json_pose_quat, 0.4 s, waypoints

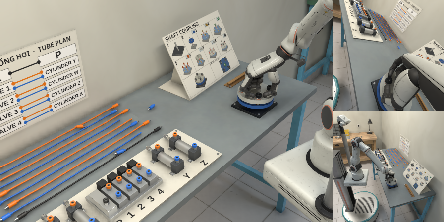R 482 -58 76, 0 0 -100, 56 83 1, 16, tips 23 39 154, 27 90 156, 9 63 99, -14 59 89, -30 58 80. Base. Camera -447 868 880, 73 -39 -56, -50 -87 -4
{"arm": {"position": [0.482, -0.058, 0.076], "rotation": [0.001, 0.293, 0.956, 0.002], "gripper": 0.016, "thumb": [0.023, 0.039, 0.154], "index": [0.027, 0.090, 0.156], "middle": [0.009, 0.063, 0.099], "ring": [-0.014, 0.059, 0.089], "little": [-0.030, 0.058, 0.080]}, "base": [0.000, 0.000, 0.000]}

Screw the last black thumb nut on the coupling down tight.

{"arm": {"position": [0.483, -0.059, 0.076], "gripper": 0.002, "thumb": [0.011, 0.050, 0.154], "index": [0.040, 0.080, 0.155], "ring": [-0.014, 0.059, 0.087], "little": [-0.030, 0.058, 0.079]}, "base": [0.000, -0.001, 0.000]}
